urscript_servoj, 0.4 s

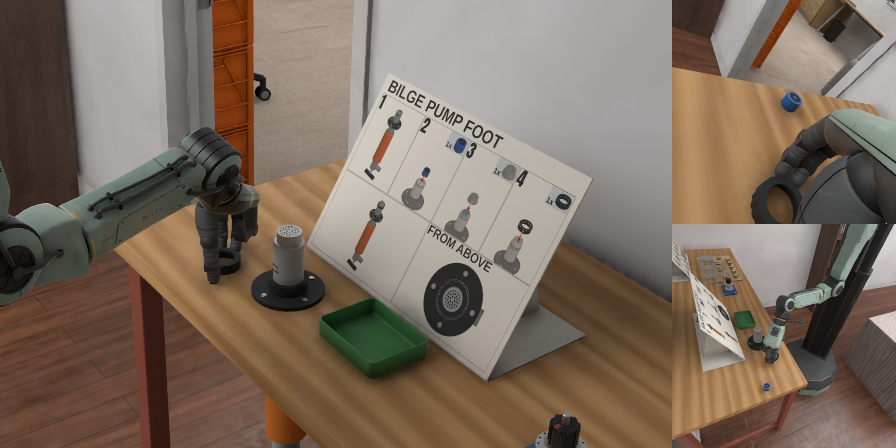R joints 21 4 92 21 -64 -35, 582 -107 19, 1 0 -100, 99 17 1, 69, tips 19 11 148, 30 98 150, 8 100 150, -13 48 78. Torso joints 779. Base. Camera -750 -735 918, 82 28 -50, 33 -94 3
servoj([0.3697, 0.0685, 1.6020, 0.3617, -1.1119, -0.6096])
rq_move(102)
set_thumb([0.019, 0.011, 0.148])
set_index([0.030, 0.098, 0.150])
set_middle([0.008, 0.100, 0.150])
set_ring([-0.013, 0.048, 0.078])
set_torso([0.779])
set_base([0.000, 0.000, 0.0000])

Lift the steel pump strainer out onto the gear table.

servoj([0.3724, 0.0728, 1.7241, 0.3458, -1.2291, -0.5655])
rq_move(113)
set_thumb([0.019, 0.014, 0.149])
set_middle([0.008, 0.098, 0.150])
set_ring([-0.013, 0.048, 0.079])
set_base([0.000, 0.000, 0.0002])
